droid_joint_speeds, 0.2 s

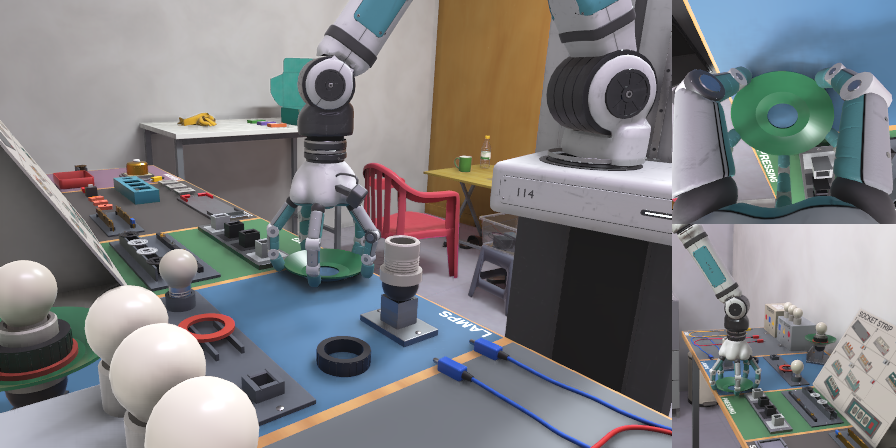R joints 37 19 127 0 34 38, 388 -250 21, 0 0 -100, 24 -97 0, 118, tips 0 -68 147, 63 -20 147, 38 53 147, -39 54 146, -65 -21 147. Torso joints 619. Camera 928 259 289, -71 -64 -28, -67 74 2

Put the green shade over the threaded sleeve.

[-0.03, -0.26, 0.06, 0.02, 0.10, -0.07, 0.36, 0.000, 0.019, 0.002, -0.024, 0.007, -0.001, -0.016, -0.022, 0.000, 0.013, -0.016, 0.000, 0.025, 0.007, 0.001, 0.000]
